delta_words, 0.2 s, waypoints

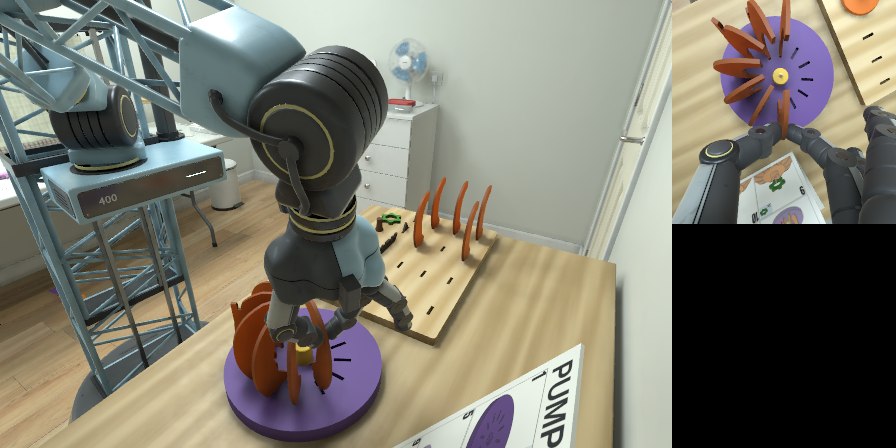R -20 325 356, -3 97 26, 90 -9 43, 0, tips 0 -13 175, 30 102 173, 0 9 177, -30 96 176. Camera 475, -1 46 89, 100 1 0

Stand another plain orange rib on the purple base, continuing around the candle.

R down 1 tipaway 0 open 1t500514494i500500500m500479489r500500500
